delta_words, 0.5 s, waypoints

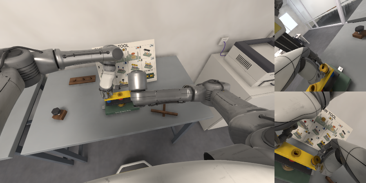R -23 560 426, 0 100 0, -4 0 100, 12, tips 16 34 133, 27 72 136, 6 53 128, -11 46 60. L -171 560 398, 2 100 0, 21 0 98, 9, tips 16 -36 133, 24 -74 136, 5 -50 126, -11 -47 60. Base. Camera 1553, -1 80 60, 100 1 0

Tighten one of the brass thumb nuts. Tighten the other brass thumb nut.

R left 2 tipaway 0 close 12t505540479i495475491m500498499r500499501 L left 1 down 1 tipaway 0 close 9t505461479i499523493m500500500r500501500 B500500500
